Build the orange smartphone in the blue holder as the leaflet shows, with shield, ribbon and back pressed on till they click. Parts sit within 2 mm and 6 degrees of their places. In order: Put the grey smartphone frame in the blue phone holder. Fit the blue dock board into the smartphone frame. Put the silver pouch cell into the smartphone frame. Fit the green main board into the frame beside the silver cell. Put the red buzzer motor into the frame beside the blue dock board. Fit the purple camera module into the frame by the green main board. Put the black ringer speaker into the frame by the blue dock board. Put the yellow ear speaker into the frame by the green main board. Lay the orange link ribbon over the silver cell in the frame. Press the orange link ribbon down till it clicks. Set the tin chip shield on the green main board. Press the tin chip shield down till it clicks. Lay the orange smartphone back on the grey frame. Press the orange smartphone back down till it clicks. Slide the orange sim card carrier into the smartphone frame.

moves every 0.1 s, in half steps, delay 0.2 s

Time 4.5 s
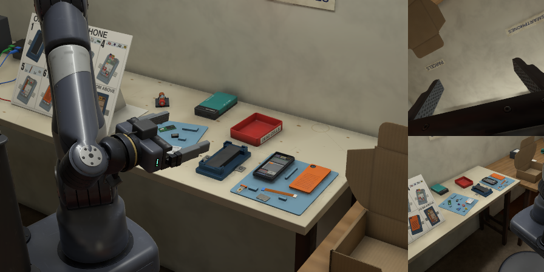C528 R484650533573511568434484573110e427590557

hold
R503508505494496500500
R507520514486490501500
R512538523475478502500
R517560533460466500460
R520572535450458497460
R519578533446450493462
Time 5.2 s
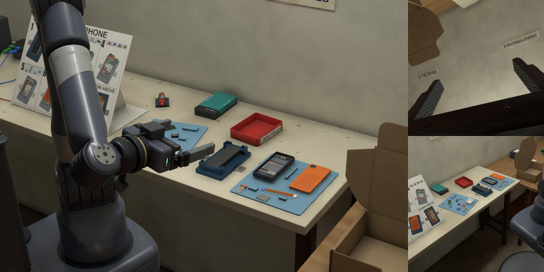C528 R486657537564522574425494566110e425590555

R522578527445446487500
R524574524446444483500
R529570522449442480500
R533566520453442478500
R537562521456442475500
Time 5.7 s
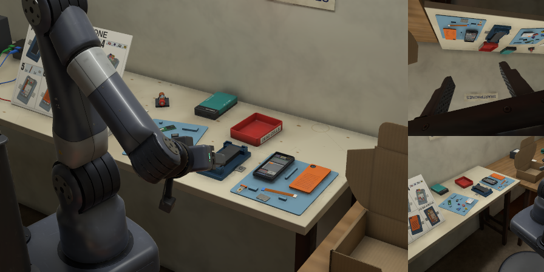C528 R493677545530556577405527517069e427588543

R540558524460440473500
R546556529462438470500
R549552535465438470500
R551548542468440470500
R552546547472440468500
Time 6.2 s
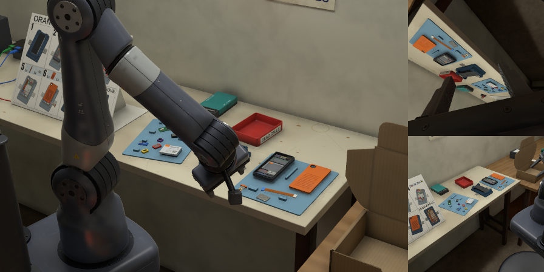C528 R504694553506579560425543451069e440589536

R552544553475440468500
R551540560478440468500
R548530567479442469500
R544518575482440469500
R542510581485442469500
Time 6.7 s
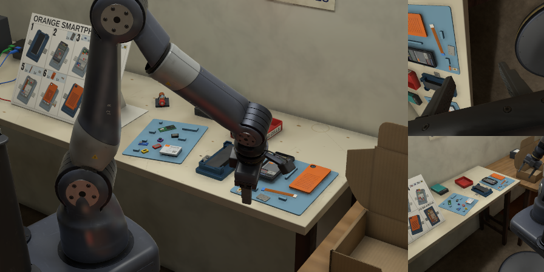C528 R519706568502591540480540411069e456592540

R538506588485442469500
R533508594486442470500
R524510595491446471500
R516516598492448472500
R510520601492448472500
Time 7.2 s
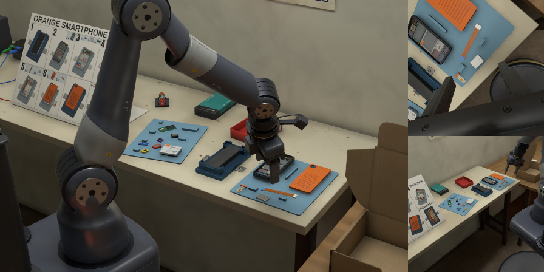C528 R529709593510595529542523412069e464595551

R504530596494452474500
R498540585495460478500
R496546563497470485500
R497542534499482492500
R498532514501492496500
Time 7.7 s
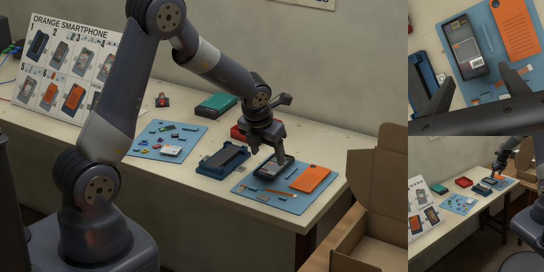C528 R530718619520593529579503439069e470601566

R499520504
R498508499
hold
R498500499
hold
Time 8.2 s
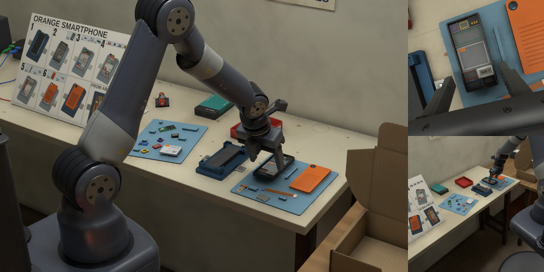C528 R530724623521593531582500443069e474605571

hold
hold
hold
R500498497
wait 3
R508506509501498498500
R516514519503496497500
R514520517
R508522512
R503518505
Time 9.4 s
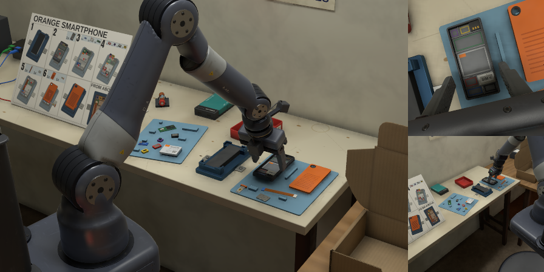C528 R532726625522592532583500444069e475607573

R502510501
R502502501
R500500500
R500500500
R498500499500500500485
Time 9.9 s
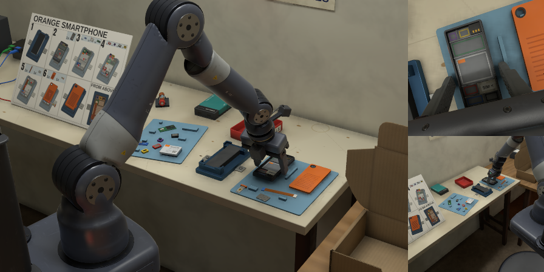C528 R533730627522592532583500444069e478610575

R498500499
hold
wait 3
R498482499500500500495
R496462499498500499500
R475442508498502490500
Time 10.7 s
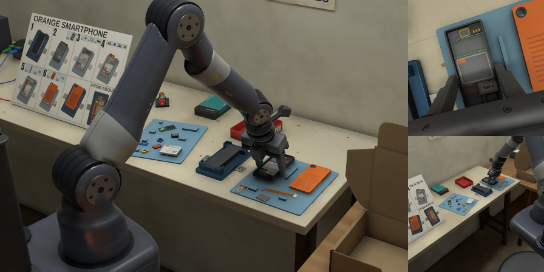C528 R533730627521592532583500444058e478610575

R449438517496502486500
R416454528499502492500
R396480535504500501500
R392498536503498508500
R405510531502496513500
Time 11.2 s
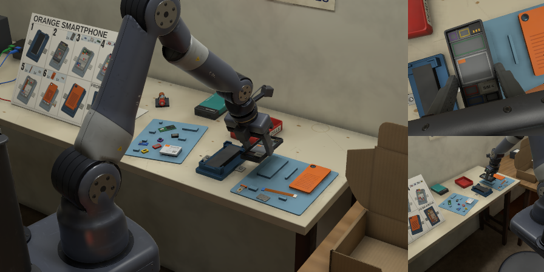C528 R522718631528591530582493443058e465602573

R438520520502498510500
R467526511500500506500
R486524504
R496514499
hold
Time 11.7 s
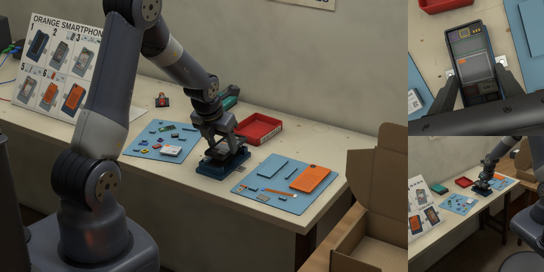C528 R501721638521592532583500444058e458600576

R501500498
hold
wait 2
R497498495
R494500492
R495508493
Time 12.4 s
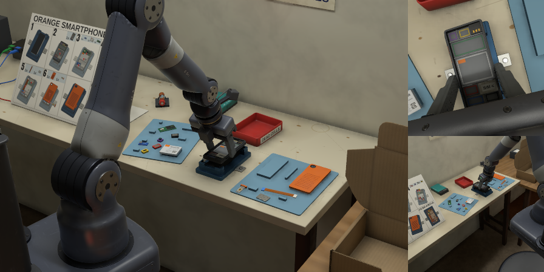C528 R501723639521592532583500445058e459601578

R498514496
R501512498
R501508498
hold
R500502497
